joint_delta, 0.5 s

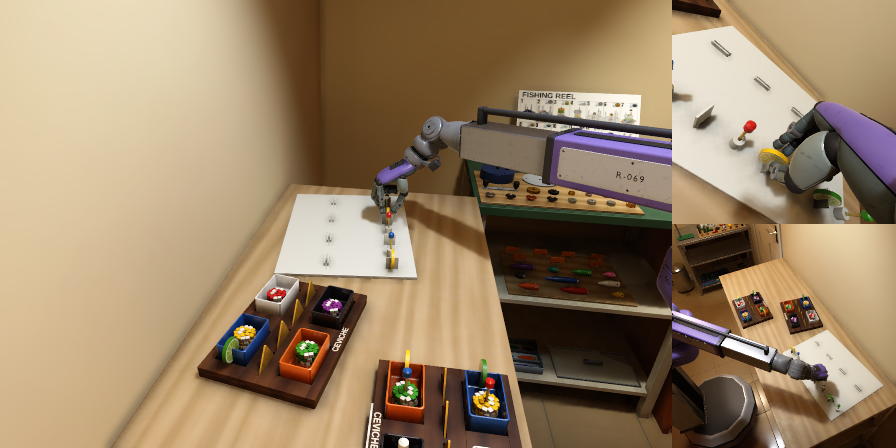R joints 41 84 197 32 -63 -61, 663 -409 57, 0 0 -100, 98 18 0, 15, tips 15 33 122, 24 63 123, 6 63 123, -8 32 78, -18 32 70. Torso joints 687. Base. Camera 536 736 599, 20 -86 -46, -97 -23 1

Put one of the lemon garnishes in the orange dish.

R500500500500500500485t500507500i500490497m500490500r500499499l501500500 B500500500
